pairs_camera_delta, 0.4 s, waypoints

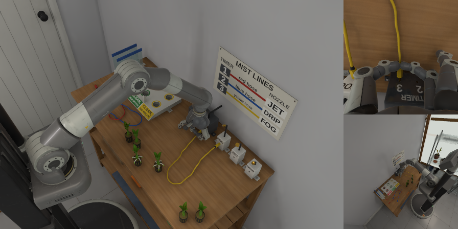R 130 104 1514, 0 64 77, -65 -58 49, 0, tips 0 -14 158, 30 97 175, 0 8 161, -30 95 176. Camera 1258, 0 -64 -77

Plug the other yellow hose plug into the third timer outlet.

position x=+4 y=-4 z=+2 rotation rx=+1.0 ry=+0.7 rz=-1.3 thumb thumb_x=+0 thumb_y=+15 thumb_z=-9 index index_x=+0 index_y=-3 index_z=+1 middle middle_x=+0 middle_y=-23 middle_z=-16 ring ring_x=+0 ring_y=-1 ring_z=+1
